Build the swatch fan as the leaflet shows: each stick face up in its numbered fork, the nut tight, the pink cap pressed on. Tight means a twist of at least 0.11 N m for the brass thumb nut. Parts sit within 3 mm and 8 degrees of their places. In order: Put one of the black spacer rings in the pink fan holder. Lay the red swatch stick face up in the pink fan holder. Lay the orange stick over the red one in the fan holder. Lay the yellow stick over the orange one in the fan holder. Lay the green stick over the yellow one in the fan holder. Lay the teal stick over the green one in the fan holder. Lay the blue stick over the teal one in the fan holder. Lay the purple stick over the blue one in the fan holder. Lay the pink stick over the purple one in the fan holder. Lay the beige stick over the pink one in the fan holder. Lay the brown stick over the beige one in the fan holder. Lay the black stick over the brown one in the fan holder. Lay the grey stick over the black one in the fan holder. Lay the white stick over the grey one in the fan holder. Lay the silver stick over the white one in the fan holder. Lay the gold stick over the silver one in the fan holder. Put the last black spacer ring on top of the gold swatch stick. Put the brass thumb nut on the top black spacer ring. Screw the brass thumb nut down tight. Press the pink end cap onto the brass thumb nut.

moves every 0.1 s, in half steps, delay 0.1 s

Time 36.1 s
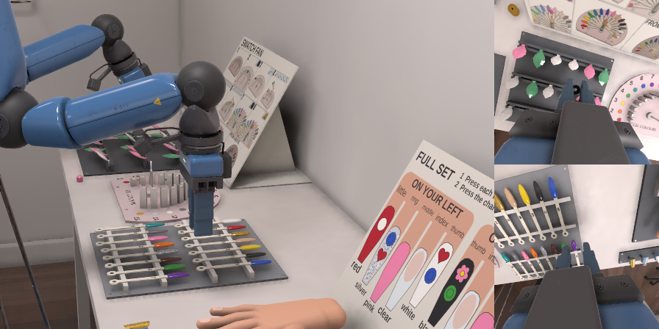C518 R481626560500600499526499403020e403583570 L444623719540591515534500406016e351583670

R504530628 L516500373498512499500
R505530626 L516500373498512499500
R504528618 L516500373498510499500
R505526603 L517500371498510499500
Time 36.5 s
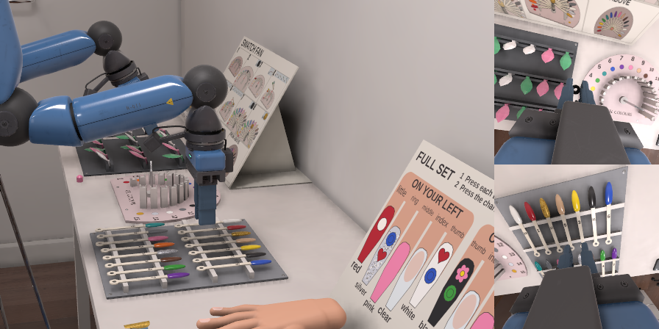C518 R482633587500600499526499403020e404583574 L448623691541590512527501404016e345583674

R503522577 L515500374497510500500
R503516548 L514500382497510500500
R501508524 L512502400497508500500
R499504507 L510502426499506502500
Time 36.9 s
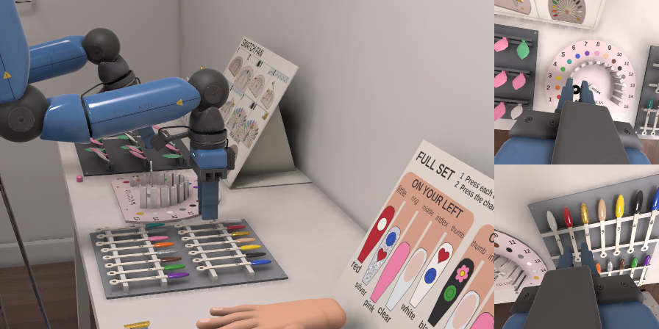C518 R482637602500600499526499403020e407582577 L451623665542590509520500402016e350583678

L506500457
L502500481
L502500494
hold
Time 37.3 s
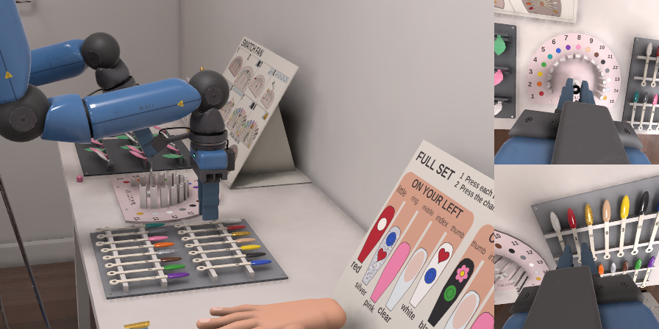C518 R482637602500600500526500403020e407582577 L452624657541591508519500402016e353584678

hold
hold
hold
L501498498
L502500497
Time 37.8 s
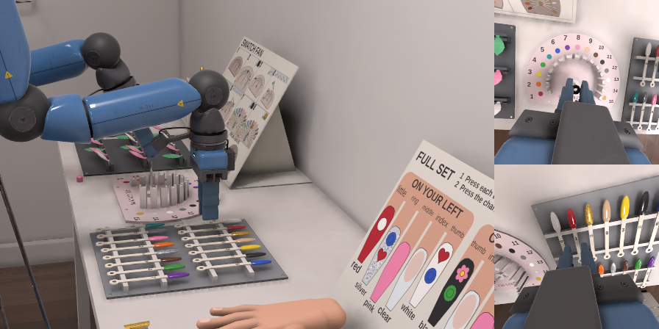C518 R482637602500600500526500403020e407582577 L452624656541591508519500402016e353584678

L501506498
L500514500
L500524500
L498534499
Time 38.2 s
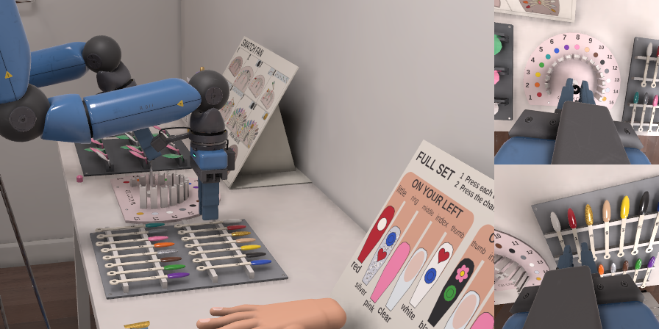C518 R482637602500600500526500403020e407582577 L452627656541591508519500402016e353584678

L498538499
L500538500
L500538500
R500502500 L500538500
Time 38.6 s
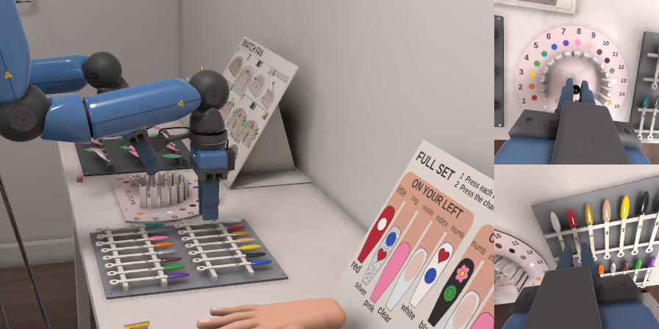C518 R482637602500600500526500403020e407582577 L452636656541591508519500402016e353584678

R501512498 L500536500
R501524498 L500530500
R501530498500498500500 L500520500
R501528498500498500480 L500512500498500499515
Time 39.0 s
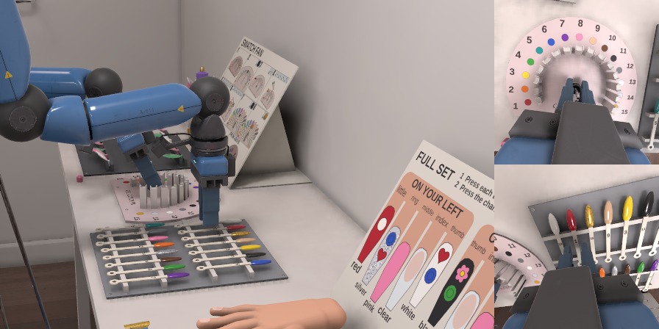C518 R483642602500600500527500404020e407582577 L452642656541591508519500402016e353584678

R498516499 L500506500
R500506500
hold
hold
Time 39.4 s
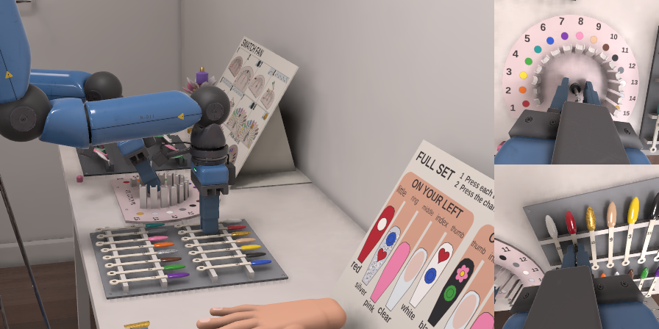C518 R483644602500600500527500404007e407582577 L452643656542591507519499402031e353584678

hold
hold
R498486499 L500486500
R498468499 L500466500
R500442500 L498440499
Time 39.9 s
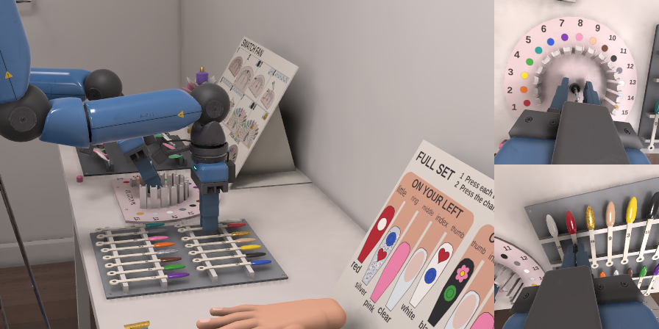C518 R483641602500600500527500404007e406582577 L452640656542591507519499402031e352584678

R500424500 L499420502
R500426500 L499414512502500501500
R499440502 L499418524502500504500
R494464511500490500500 L497436556498498509500
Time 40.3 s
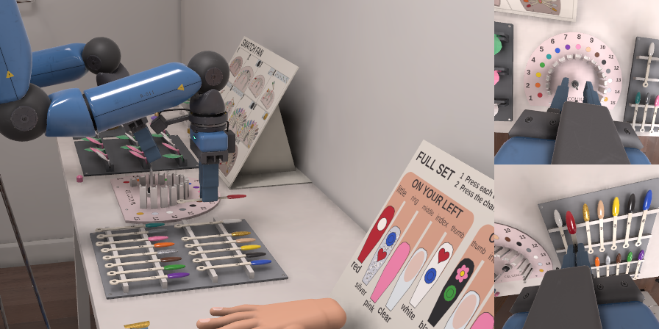C518 R482626602501600500527500404007e408582577 L452622659541591507518500402031e353584678

R486486524500478500500 L493460589497498513500
R468496554499454502500 L492482613498496516500
R452498580500432500500 L491496625498496519500
R440500595502418501500 L488502628497496520500
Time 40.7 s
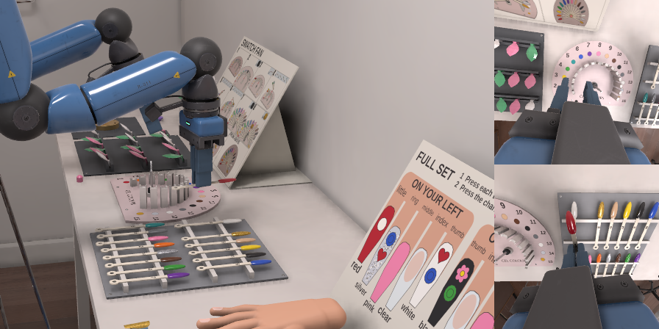C518 R476624613501600499557499418007e406583579 L450616681530595505521499402031e356584675

R435500602502412501500 L488502628498496519500
R437500603502410501500 L490502629498496519500
R437500603502408501500 L491502628498496519500
R436500605502408501500 L491502628497496520500
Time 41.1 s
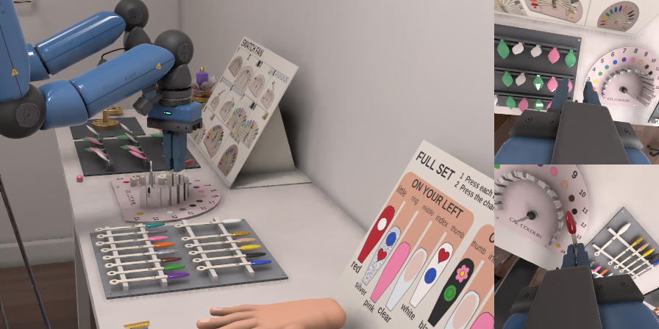C518 R462624635500600500596500472007e403582583 L448616709517599503523499403031e368584678

R436500605500408500500 L489502627497496520500
R438502604500412500500 L490500617498496519500
R442506597502416501500 L491500602499496514500
R451508578502432501500 L494500572500496510500
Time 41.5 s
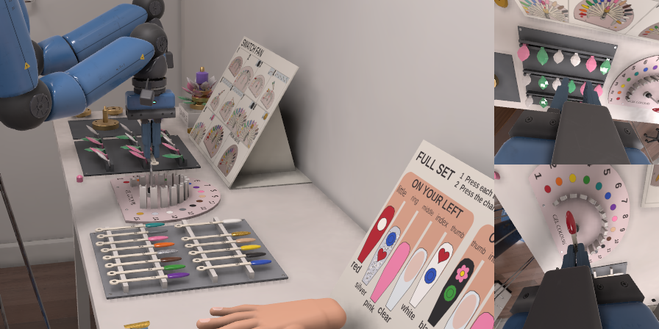C518 R448625657500600499592500538007e404581592 L445617734504600500526499403031e381581689

R464508556502450501500 L495500542499498507500
R480506532502470501500 L498500519
R492502514502488501500 L501498506
R498502503502496501500
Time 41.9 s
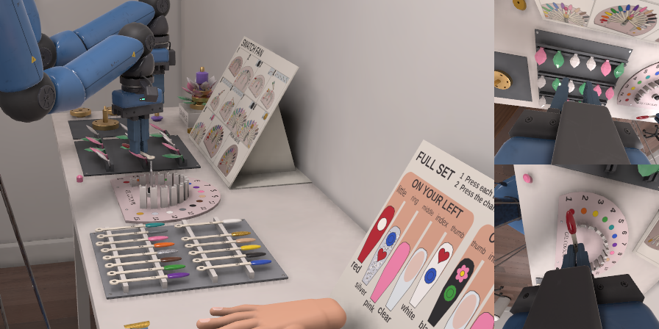C518 R443626666500600500580500560007e404579597 L445617740501600499527499404031e384579693

hold
hold
hold
R500502500
R500508500
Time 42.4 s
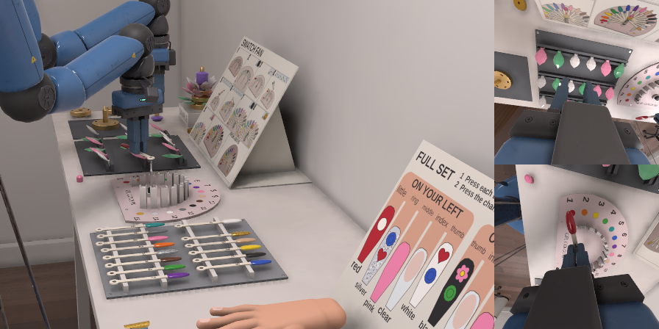C518 R443626666500600500579500561007e404579597 L445617740501600500527499404031e384579693

R501518498
R501528498
R500534500
R499536502
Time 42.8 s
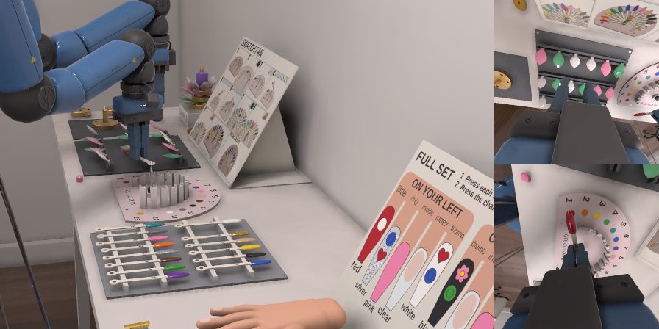C518 R443631666499600500579500561007e404580596 L445617740501600500527499404031e384579693

R498536499500500497500
R498536499
R500532500
R500526500
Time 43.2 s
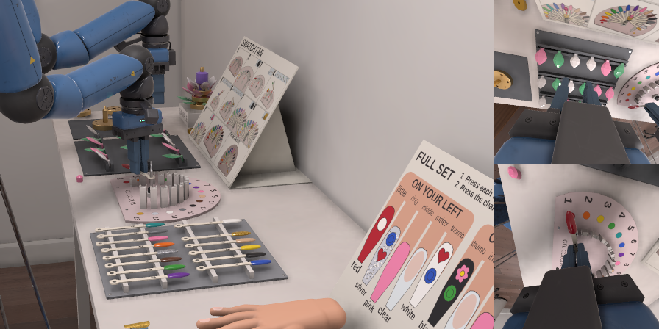C518 R443639666501600500579500561007e404580596 L445617740501600500527499404031e384579693

R500516500
R500508500500500500513
hold
hold
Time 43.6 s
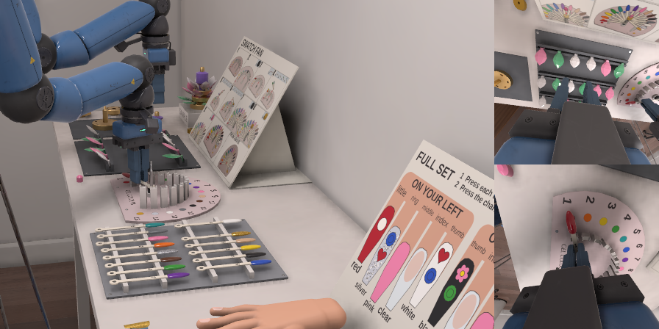C518 R443643666501600500579500561007e404580596 L445617740501600500527499404031e384579693

R500500500
hold
hold
hold
hold
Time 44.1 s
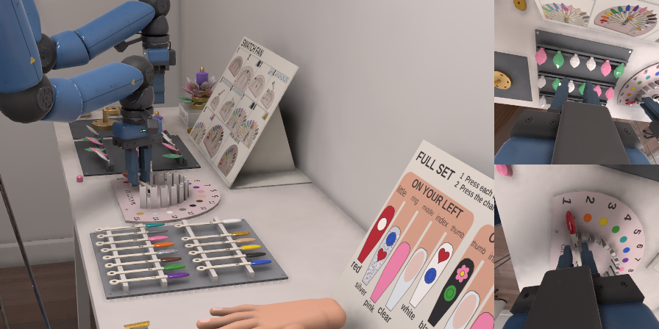C518 R443643666501600500579500561020e404580596 L445617740501600500527499404031e384579693

R500484500
R500468500
R500446500
R501428496500502500500
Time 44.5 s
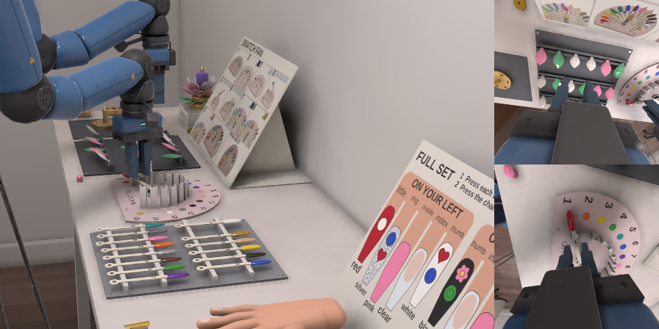C518 R443636666501600500579500561020e404580596 L445617740501600500527499404031e384579693

R502434481500512500500
R503454461499526502500
R507476427499548502500
R509492395500568500500
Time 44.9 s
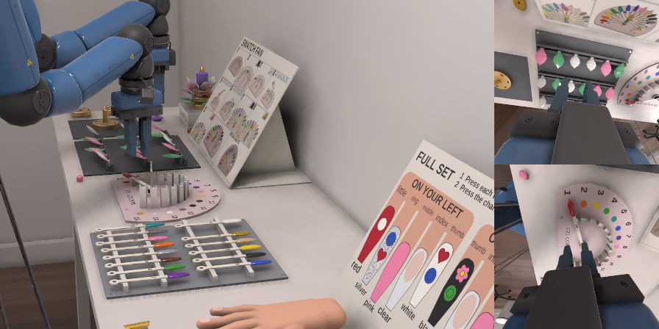C518 R444625657500600500590500543020e402581590 L445617740501600499527499404031e384579693

R510500378500580500500
R511502373500582500500
R512502372500584500500
R512500372499586502500
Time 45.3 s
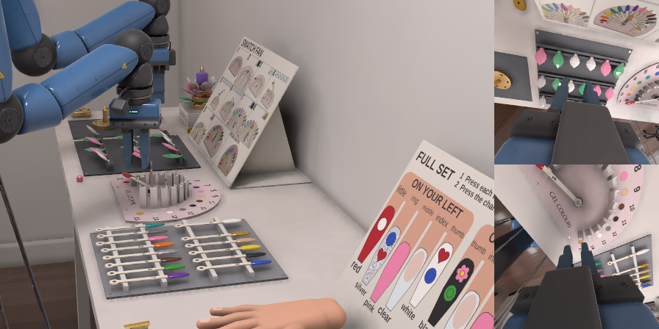C518 R446625630500600501599500483020e392584573 L445617740501600500527499404031e384579693

R511500373497584500500
R511504373497584500500
R512514372497584500500
R511526376497582500500
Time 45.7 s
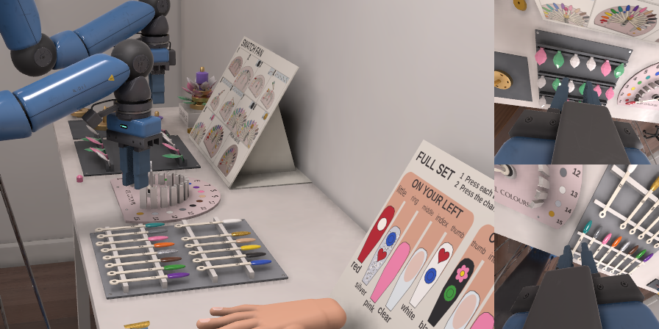C518 R449626602500600501569501428020e380583566 L445617740501600499527499404031e384579693

R510540391498572499500
R508548409498560499500
R505542438497540500500
R503532464497522500500
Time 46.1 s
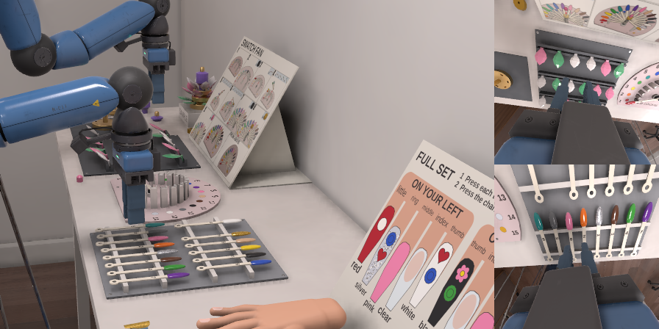C518 R451635583499600501531501405020e373582568 L445617740501600500527499404031e384579693

R502518484498510499500
R501508496
hold
hold
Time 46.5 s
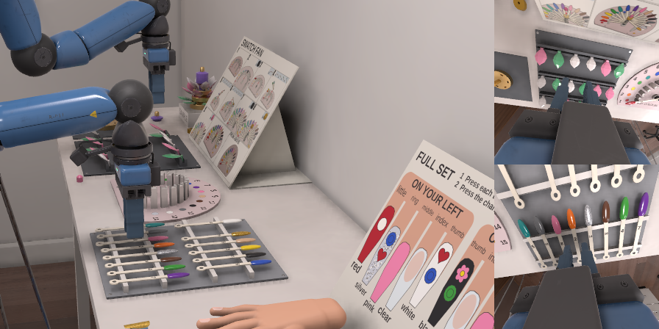C518 R451637581500600500527500404020e372582569 L445617740501600500527499404031e384579693

hold
R500514500
R500528500
R500530500
R500526500500500500480
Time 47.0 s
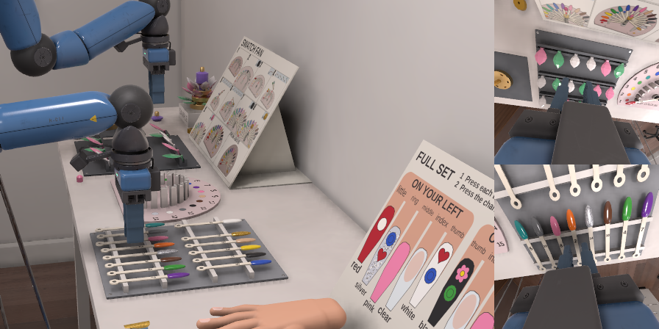C518 R451641581500600500527500404020e372582569 L445617740501600500527499404031e384579693

R500516500
R500506500
hold
hold
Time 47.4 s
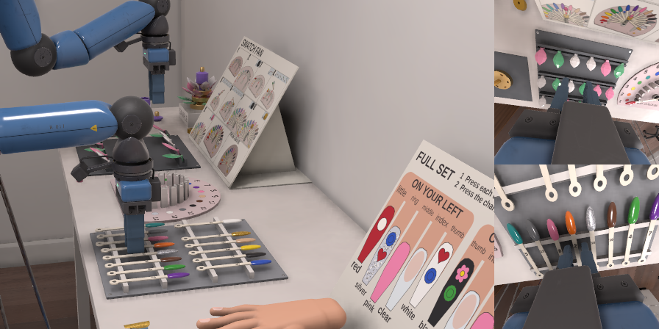C518 R451644581500600500527500404009e372582569 L445617740501600500527499404031e384579693

hold
hold
hold
R500484500
R500466500
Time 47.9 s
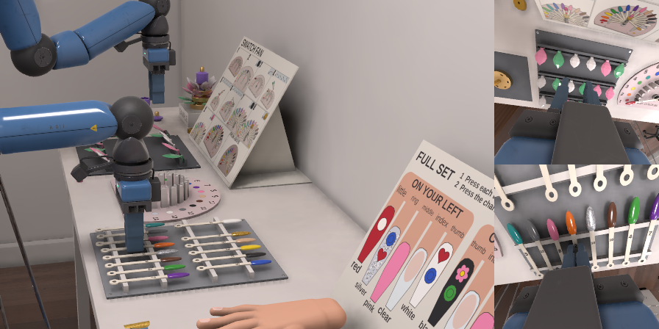C518 R451643581500600500527500404007e372582569 L445617740501600500527499404031e384579693

R499444502500498500500
R498426509500494500500
R498428534500482500500
R496440563500466500500
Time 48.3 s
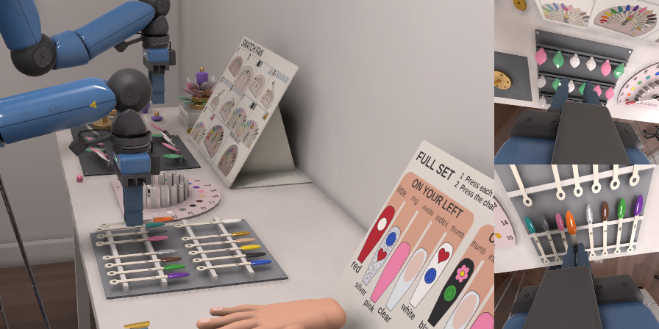C518 R451629584500600500533500406007e373582568 L445617740501600500527499404031e384579693

R494464595499448502500
R494486617500436503500
R495498626502430501500
R494500627503428500500
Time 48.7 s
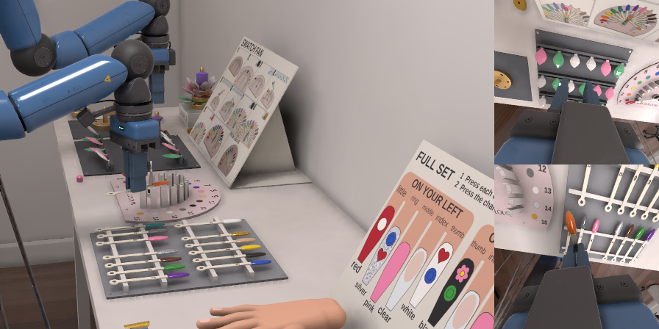C518 R449624607500600499571499429007e383584567 L445617740501600500527499404031e384579693

R493500629502428501500
R494500630502428501500
R494500630502428501500
R493502629502430501500
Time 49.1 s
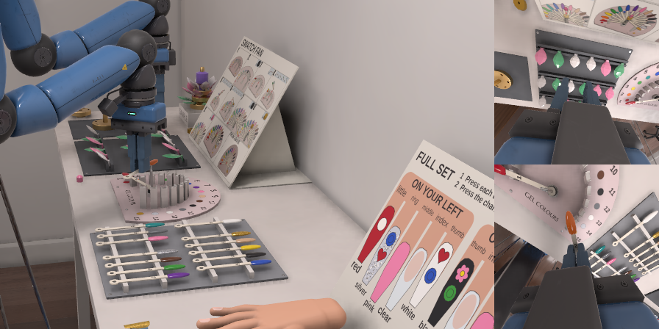C518 R448624635500600499597499476007e396584578 L445617740501600500527500404031e384579693

R491502628503430500500
R493504622503434500500
R495508600502444501500
R495510578502456501500
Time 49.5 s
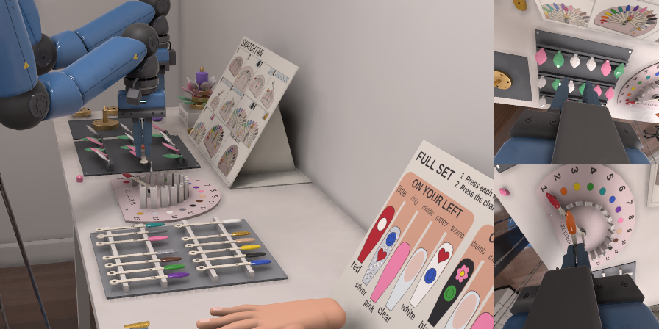C518 R446625661500600499597500524007e404580594 L445617740501600500527499404031e384579693

R497508549503474500500
R500504523501488498500 L498500499
R499502507500494500500
hold
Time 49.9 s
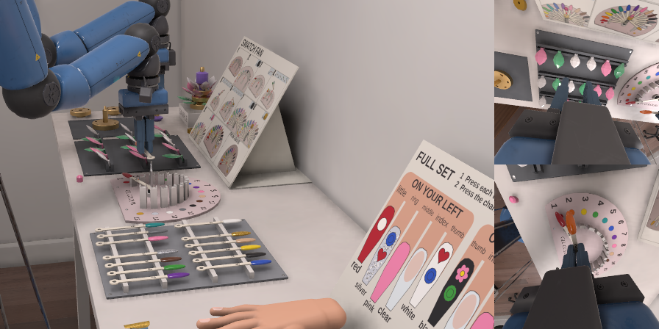C518 R446627668500600500593500537007e406578599 L445617740501600500527499404031e384580693

hold
hold
R500502500
R500508500
R500520497
